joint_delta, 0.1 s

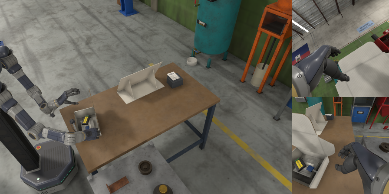R joints 48 48 -6 54 53 -90 -26, 547 -433 991, 0 58 -82, 100 0 0, 29, tips 15 25 125, 21 69 125, 4 69 125, -13 70 122, -28 72 110. L joints -46 26 -25 70 -96 -69 93, 504 -160 1088, 94 1 -34, -34 0 -94, 90, tips 15 6 124, 21 -99 126, 4 -99 125, -12 -100 121, -28 -100 105. Torso joints 673. Base. Camera 640 -1421 2186, 21 69 -69, 94 -33 -4

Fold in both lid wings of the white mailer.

R499501500498500501500499t500500500i500500500m500500500r500500500l500500500 L536540509456507548520499t500499500i500500500m500500500r500500500l500500500 B500500500
